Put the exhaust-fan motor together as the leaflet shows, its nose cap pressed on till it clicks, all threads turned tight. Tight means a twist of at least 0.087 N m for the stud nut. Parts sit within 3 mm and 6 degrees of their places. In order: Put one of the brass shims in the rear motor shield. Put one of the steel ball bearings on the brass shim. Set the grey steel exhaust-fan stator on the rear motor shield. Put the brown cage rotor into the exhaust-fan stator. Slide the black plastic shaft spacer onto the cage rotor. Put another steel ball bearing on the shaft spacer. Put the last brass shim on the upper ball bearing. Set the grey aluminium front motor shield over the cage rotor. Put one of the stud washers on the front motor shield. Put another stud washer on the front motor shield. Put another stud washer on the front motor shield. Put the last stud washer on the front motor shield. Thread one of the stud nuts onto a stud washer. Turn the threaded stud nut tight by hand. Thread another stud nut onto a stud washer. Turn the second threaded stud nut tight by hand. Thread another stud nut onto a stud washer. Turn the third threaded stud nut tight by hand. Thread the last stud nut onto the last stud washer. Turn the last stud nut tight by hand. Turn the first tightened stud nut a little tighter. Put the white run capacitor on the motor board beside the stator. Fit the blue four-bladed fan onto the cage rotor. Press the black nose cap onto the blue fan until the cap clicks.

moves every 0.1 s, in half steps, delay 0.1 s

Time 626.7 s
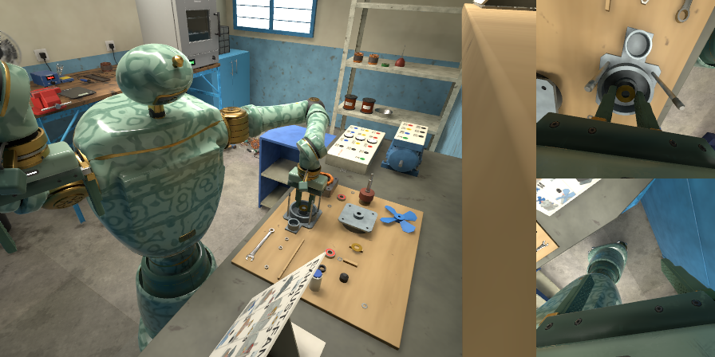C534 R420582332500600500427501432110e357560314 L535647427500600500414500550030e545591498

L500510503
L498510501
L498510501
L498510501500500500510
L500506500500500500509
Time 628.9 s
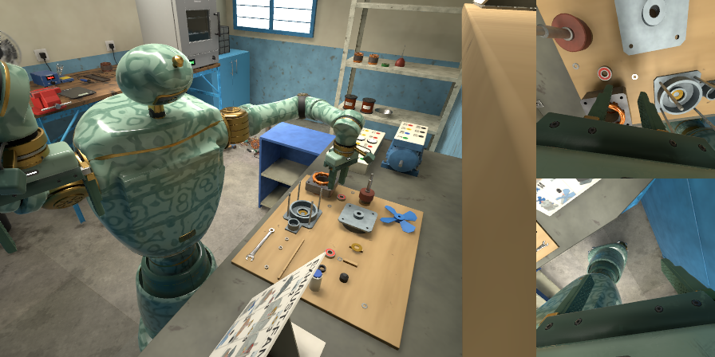C534 R420582332500600500427501432110e357560314 L567639446499600500431499428042e536591511

L528554519500466497500
L511532507500486497500
L503510503
L500500503
L498498501500500500500
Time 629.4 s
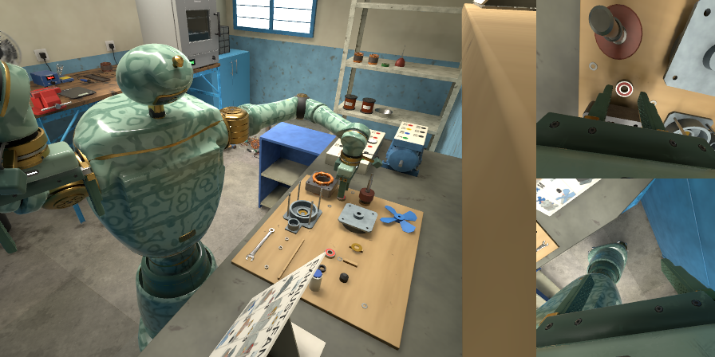C534 R420582332500600500427501432110e357560314 L572648450500600500450500413042e536592512

hold
L500502500
L500510503
L498520504
L498520501
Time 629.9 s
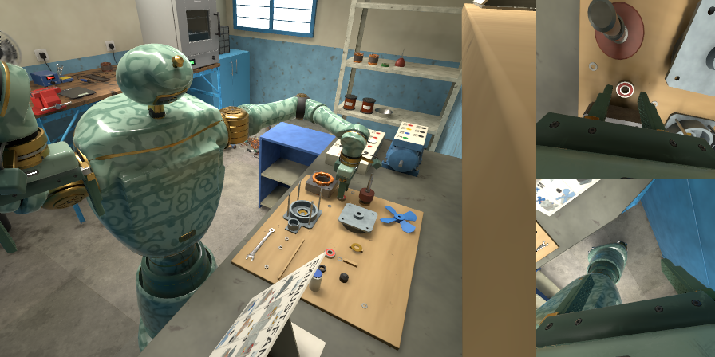C534 R420582332500600500427501432110e357560314 L572651450500600500450500414042e536592512

L498514501
L500508500
L498506501
L498504501
hold
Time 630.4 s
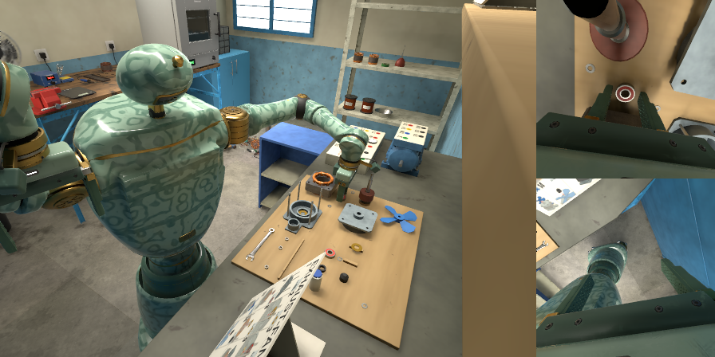C534 R420582332500600500427501432110e357560314 L572653450500600500450500413042e536592512

L500500500
L500500500500500500484
hold
hold
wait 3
L496468498
